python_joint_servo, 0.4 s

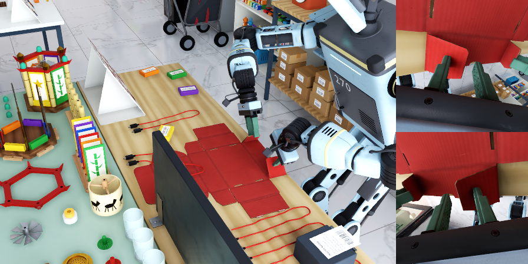R joints 99 44 -86 113 88 -58 66, 450 -79 60, 0 51 -86, -2 -86 -51, 36. L joints 102 44 -90 113 89 -55 65, 451 75 60, 0 -53 -85, 1 -85 53, 36. Torso joints 408. Base. Camera 1136 1114 987, -30 -77 -56, -94 35 1
right.servo_j([1.729, 0.769, -1.509, 1.972, 1.528, -1.017, 1.154])
right.gripper.move(0.036)
left.servo_j([1.774, 0.763, -1.568, 1.966, 1.555, -0.968, 1.142])
left.gripper.move(0.036)
torso.move(0.408)
base.move(0.000, 0.000, 0.000)

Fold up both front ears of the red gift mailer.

right.servo_j([1.677, 0.722, -1.551, 1.919, 1.473, -0.934, 1.142])
left.servo_j([1.707, 0.715, -1.590, 1.917, 1.488, -0.902, 1.139])
